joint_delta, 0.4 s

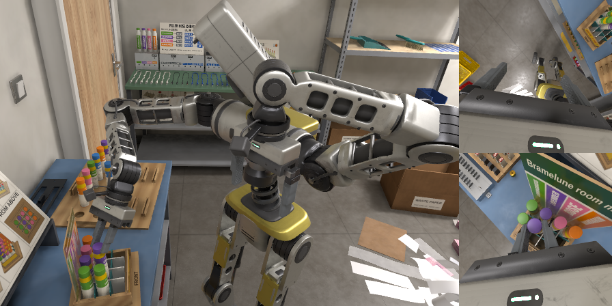R joints 82 47 -97 116 49 -62 62, 495 -131 178, 55 17 -82, 30 -95 1, 27. L joints -15 132 50 106 -42 102 -135, 321 246 493, 0 0 -100, 0 -100 0, 110. Torso joints 476. Base. Camera 719 570 865, -60 -62 -50, -74 67 6

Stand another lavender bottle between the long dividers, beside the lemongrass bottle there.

R461490483478449528518496 L500499500501500500500500 B500500500
